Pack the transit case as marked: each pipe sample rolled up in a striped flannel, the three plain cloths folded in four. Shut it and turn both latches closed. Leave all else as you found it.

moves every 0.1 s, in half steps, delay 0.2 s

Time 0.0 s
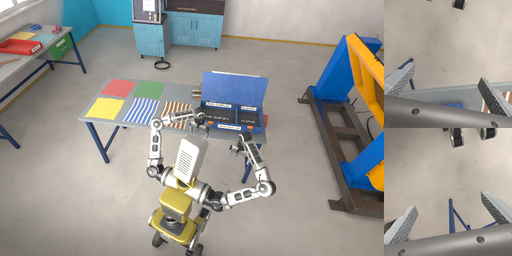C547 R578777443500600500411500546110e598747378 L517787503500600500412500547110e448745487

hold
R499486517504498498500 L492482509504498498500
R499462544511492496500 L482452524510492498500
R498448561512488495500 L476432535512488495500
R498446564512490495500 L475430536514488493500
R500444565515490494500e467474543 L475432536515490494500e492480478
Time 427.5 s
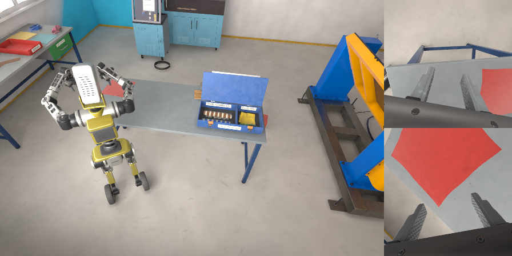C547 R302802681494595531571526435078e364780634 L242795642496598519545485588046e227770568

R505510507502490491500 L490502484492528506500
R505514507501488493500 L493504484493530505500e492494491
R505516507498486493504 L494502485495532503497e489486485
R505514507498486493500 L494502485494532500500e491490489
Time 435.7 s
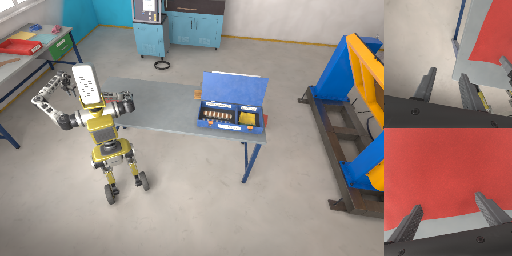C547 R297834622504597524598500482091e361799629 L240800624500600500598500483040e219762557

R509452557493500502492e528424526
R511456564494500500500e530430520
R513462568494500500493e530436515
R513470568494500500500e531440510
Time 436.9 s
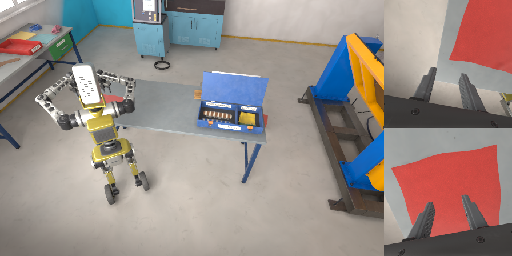C547 R304815663502600508598500483048e371772636 L261805624500600500599500483040e224764564

R514496567496500502500 L579528493
R508500541 L577530492
R502500513 L577532492
L576536491
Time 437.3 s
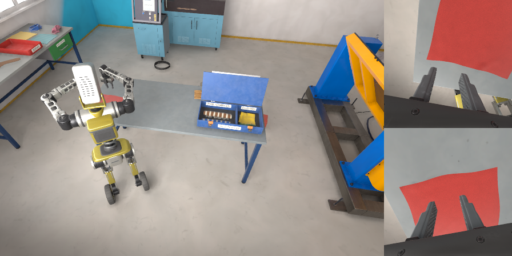C547 R307814676500600504598500483041e367770635 L278811623500600500599500483040e230766571

L570534491
L542522494
hold
L500500500
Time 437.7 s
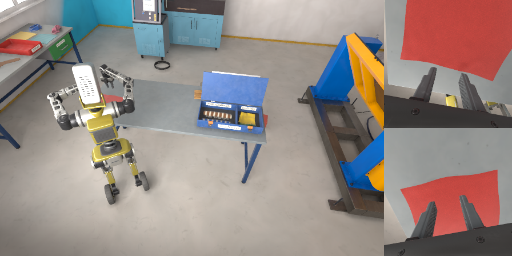C547 R307814676501600505598500483041e367770635 L292818621500600500599500483040e236769576

hold
R500506500 L503504500
R501534498497500500500 L505528497
R503564497494500500500 L508554496
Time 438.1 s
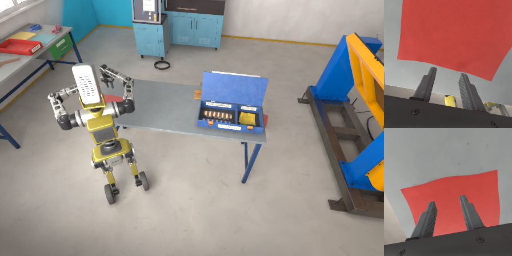C547 R307814676501600505598500483041e367770635 L293818621500600500599500483040e237770576

R503580497494502500500 L508564499500502500500
R500580497494502500500 L507566498
R500578497496500502500 L503566497
R500572497497498500500 L501560498
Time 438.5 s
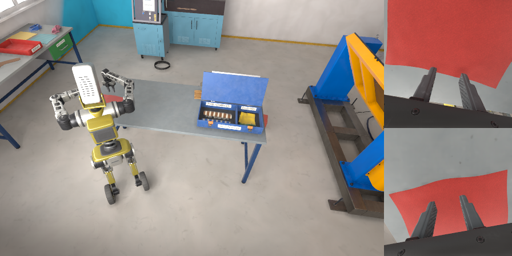C547 R307830675500600501598500482041e367778635 L294831620500600500598500482040e237776576

R501544498 L500536500
L500512500
hold
hold
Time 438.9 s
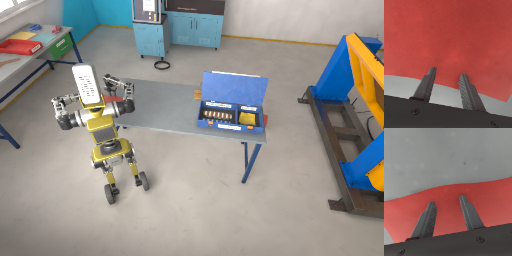C547 R307840675500600499598500483041e366783634 L295840620500600500598500482040e238780576

R502504501 L500504500
R502508501 L499510502
R502512501502502501500 L497512500
R499510502 L498510499500498500500
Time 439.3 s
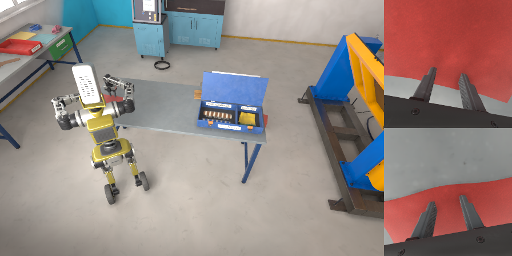C547 R307841675500600499598500483041e366783634 L294841620500600500598500482040e238781576

R500506500
L500502500
hold
hold
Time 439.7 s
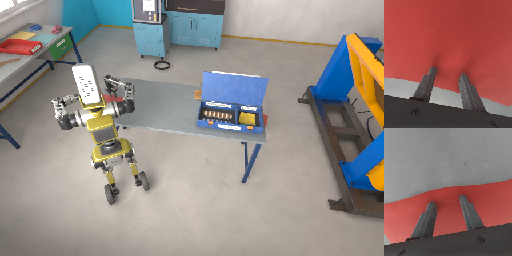C547 R307842675500600500598500482041e367784634 L294842620500600500599500483040e237782576

hold
R500502500 L500502500
hold
R500504500 L500502500
L500504500
R500506500
R500506500500500500490 L500504500500500500490
R500506500500500500490 L500504500500500500490
hold
R500506500499500502503 L500504500500500500503
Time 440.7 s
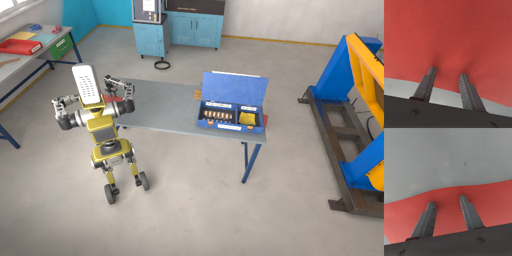C547 R307843675500600501598500482031e367784634 L294843620500600500599500483030e238782576

R500506500499500502494 L500504500500500500495
R500506500500500500490
hold
R500506500500500500503
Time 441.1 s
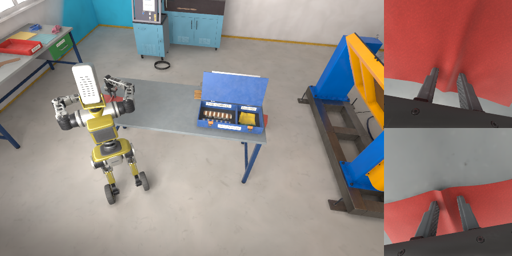C547 R307843675499600500598501482024e367784634 L294843620500600500599500483025e238782576

R500504500500500500495 L500504500500500500492
hold
L500504500500500500503
R500506500
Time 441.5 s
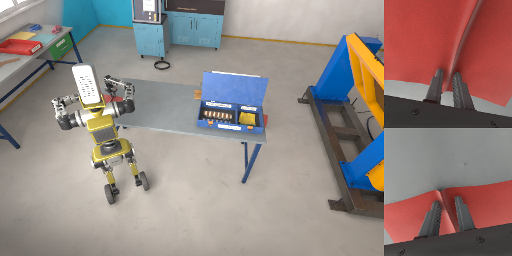C547 R307843675500600501598500482019e367784634 L294843620500600500599500483017e238782576

R500506500499500502492 L499504502500500500494
hold
L500504500
R500504500
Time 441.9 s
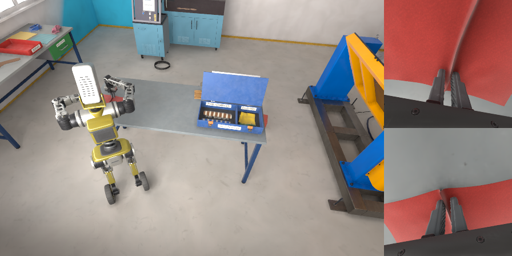C547 R307843675499600500598501482011e367784634 L294843620500600500599500483011e238782576

R500506500498500499497 L500504500500500500496
R500506500498500499497
R500504500500500500495 L500504500500500500495
hold
R502506501
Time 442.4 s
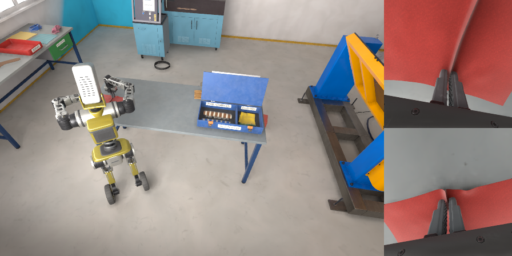C547 R307843675500600500598500482002e367784634 L294843620500600500599500483002e238782576

hold
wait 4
R501484498 L500482500
R501462498 L500460500
R500446500500498500500 L498448499
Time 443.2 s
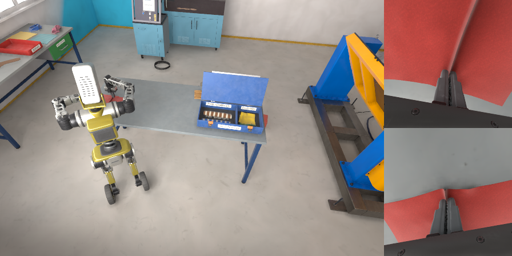C547 R307842675500600500598500482002e367784634 L294842620500600500599500483002e237781576

R500446500 L498448499
R500448500 L499448502498502499500
R500450500 L500450500
R500448500 L500448500
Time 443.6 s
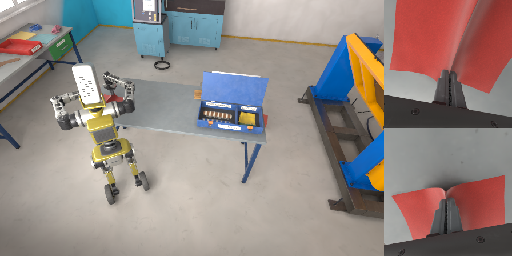C547 R307831675500600500598500483002e368778635 L294831620500600501598500483002e237775576

R500446497 L501446498499500502500
R500444494 L501442496
R498442493 L499442492
R496446489 L496446489
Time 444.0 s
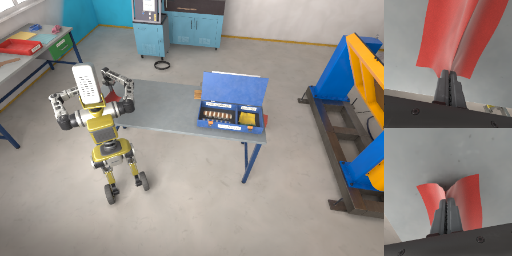C547 R307819674500600500598500483002e367772635 L294819620500600500598500482002e237769576

R496452486 L496454486
R494468482 L497468482
R495482478 L497482479
R494490474 L495490472
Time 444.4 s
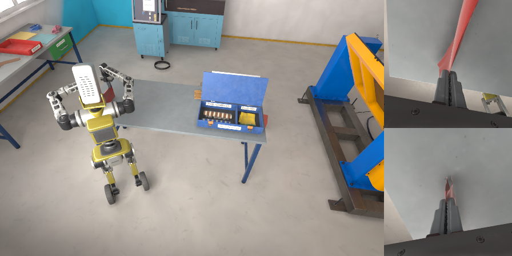C547 R307808672500600500598500483002e367767635 L294808617500600500598500482002e236764575

R492492467498500499500 L496492465
R491494458 L496494458
R490494453e513492500 L493494452
R488496446e513486500 L494494445
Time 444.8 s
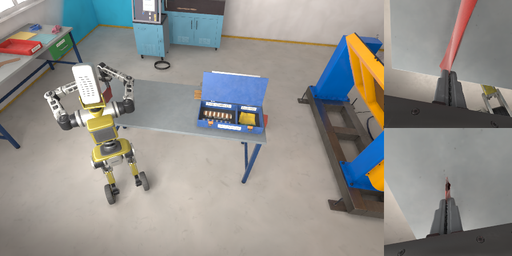C547 R305806665500600500598500483002e369767635 L293806610500600500598500482002e232763572

R485496440 L493496440
R486498436 L493498434
R488500437 L493500434
R492500459 L495500459
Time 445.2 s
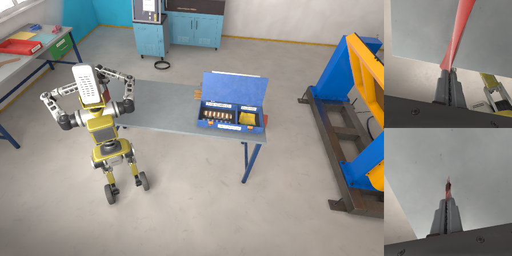C547 R302805653500600500598500483002e370766635 L291805598500600500598500482002e226763567

R496500486
hold
hold
hold
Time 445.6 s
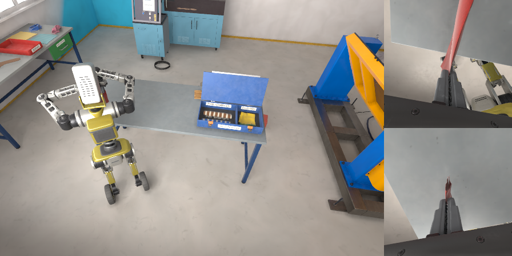C547 R301805646500600500598500483002e370766635 L290804591500600500598500482002e225763565

L500500500
hold
R511510499 L513510498
R525524495502500501500 L525522495
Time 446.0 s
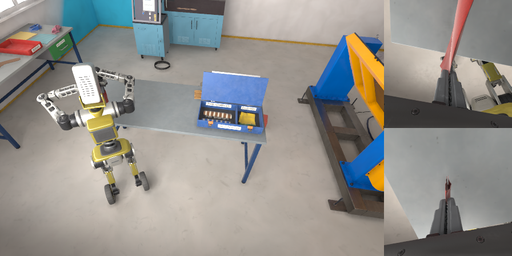C547 R301805646500600499598500483002e370766635 L290805591500600500598500482002e225763565

R534532494 L535530493502498501500
R536532494502500504500 L538530493502500504500
R536530494501500508500 L536530494500500506500
R536530494501500508500 L536530494502500507500
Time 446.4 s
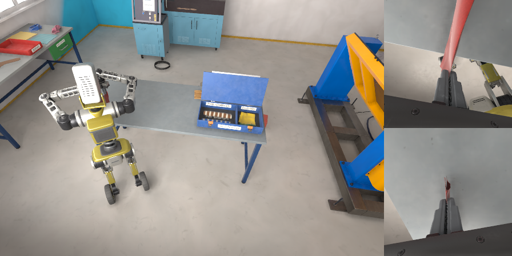C547 R306810645499600500598501483002e378769636 L296810589499600500598501483002e229765570

R534530494501500508500 L534530494502500510500
R531530495501500511500 L532532493502500510500
R531532495501500511500 L531532495501500511500
R531534495501500511500 L531534495501500511500
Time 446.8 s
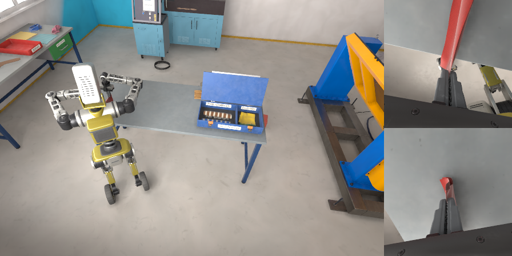C547 R314817643492600502598508483002e391774636 L304816588492600501598508483002e238766577

R531534495502500513500 L531534495504500511500
R531534495502500513500 L531534495504500511500
R531532495502500510500 L531532495501500511500
R531532495502500510500 L531532495501500511500
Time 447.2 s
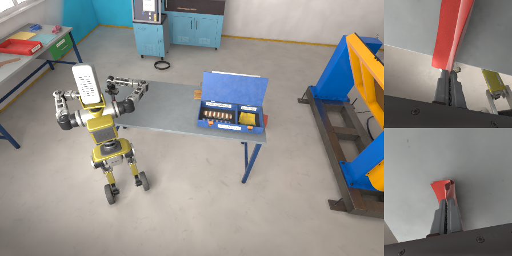C547 R321824642483598503597517483002e403779633 L311824587484599503597516483002e249768583

R531532495501500511500 L532532493504500511500
R531534495501500511500 L532534493504500511500
R532532496502500513500 L534532494501500511500
R532530493502500513500 L534530494501500511500
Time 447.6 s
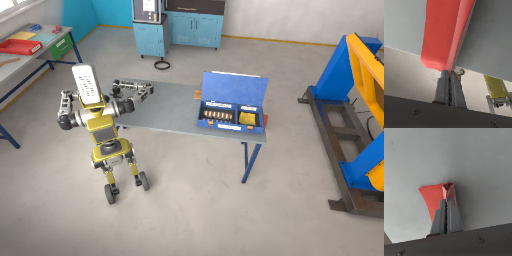C547 R328831641475597504595525483002e414783628 L318831586475597505595525483002e262770588

R535528493502500510500 L534530494502500510500
R536528494502500507500 L535528493502500507500
R525520495 L525518495
R510508498 L510506498
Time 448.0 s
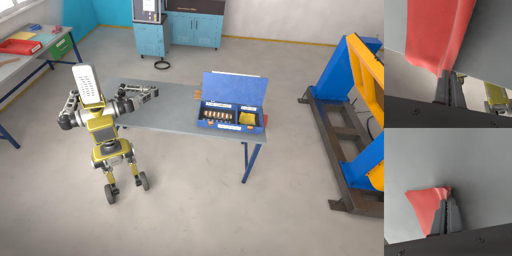C547 R335838640467594506593533484002e425784621 L325838584467594505593533484002e274773590

hold
L500500500
hold
hold
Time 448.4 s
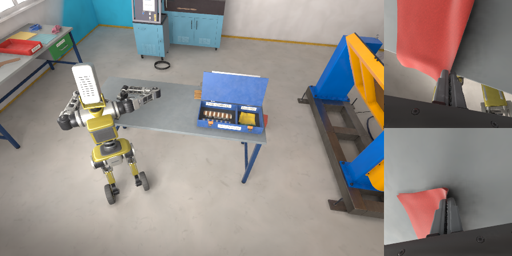C547 R337840639467594506593534484002e426784620 L328840584467594506593534484002e276774590

R500500500499500502526 L500500500500500500526
hold
R500500500500500500500
hold
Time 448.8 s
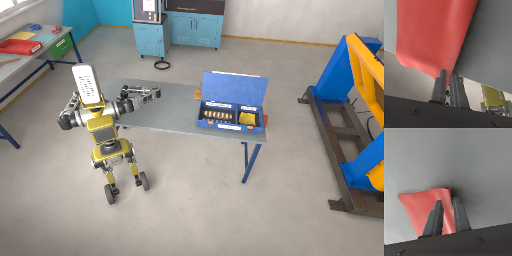C547 R337840639466594506592534484028e426784620 L328840584467594506593534484028e276774590

hold
hold
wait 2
R513466498500500497500 L511468499500500497500
R521434497499500492504 L521436497500500494504
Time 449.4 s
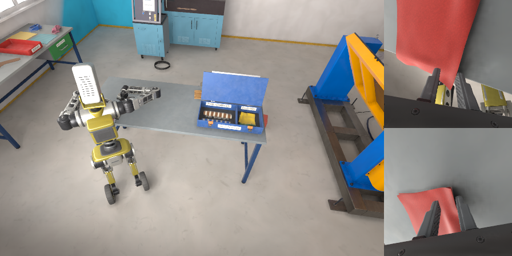C547 R337840639466594506593534484028e426784620 L328840584467594506593534484028e276774590

R517422499498500487500 L513424498499500489500e490444497
R506424502496500483504e474470525 L500428503497500485504e468438494
R495422509496500481500 L488430508497500482500e449448489
R488422511497500479504 L478430510496500481504e436450483
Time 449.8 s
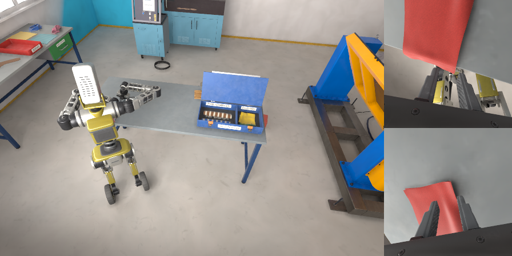C547 R341826639473596505595528483036e425778622 L330827584473596505595528483036e273764589

R479424516497500479500 L466430516496500481500e424462478
R472428518496500481500 L459436518497500482500e421480475
R480456512498500487500 L470462511498500487500
hold
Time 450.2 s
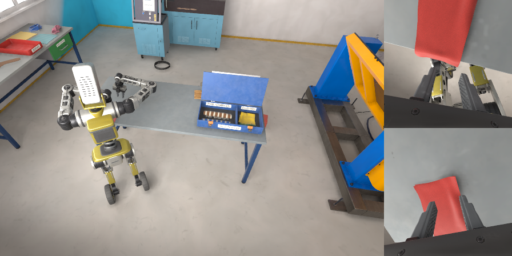C547 R337809642488599502598512483040e411771630 L325811586488599503598513483040e257756584

L502500501
hold
hold
hold
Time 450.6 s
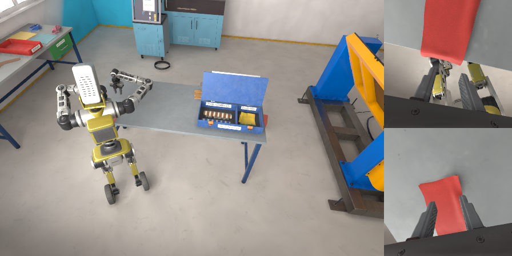C547 R336806643492600502598509482040e409770631 L322808587491600502598509483040e255756584

R500500500 B500500498
B499500493
B498500485
B497500476
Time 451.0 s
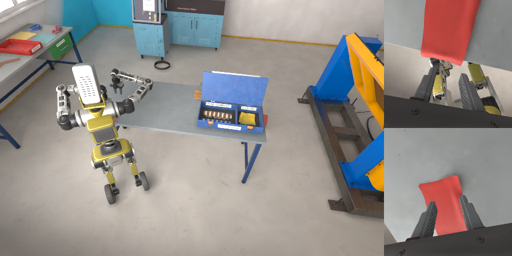C547 R336806643492600502598509482040e410770630 L322808587491600502598509482040e255756584

B496500467
B495500460
R503500500 B495500453
B494500446
